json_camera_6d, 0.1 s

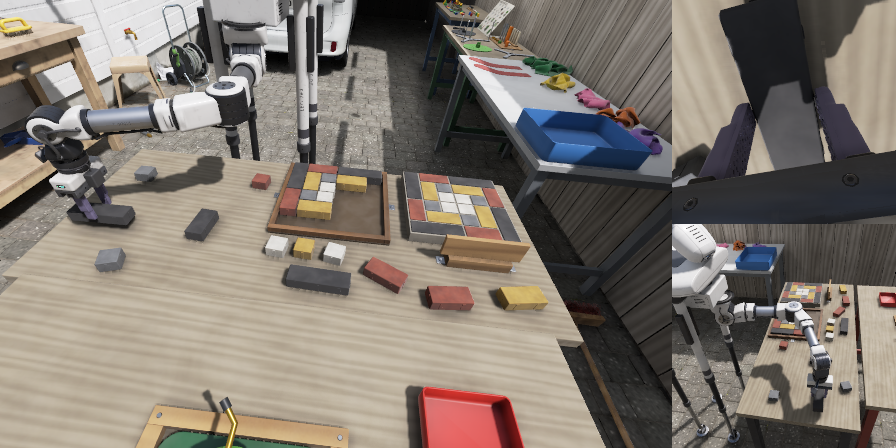R -613 -43 803, -7 73 68, 7 -68 73, 49. Base. Camera 1405, 6 -73 -68
{"arm": {"position": [-0.613, -0.043, 0.803], "rotation": [-0.995, -0.097, 0.003, 0.068, -0.679, 0.731], "gripper": 0.049}, "base": [0.000, 0.000, 0.000]}

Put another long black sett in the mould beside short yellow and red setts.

{"arm": {"position": [-0.583, -0.069, 0.781], "rotation": [-0.995, -0.097, 0.002, 0.068, -0.679, 0.731], "gripper": 0.039}, "base": [0.000, 0.000, 0.000]}
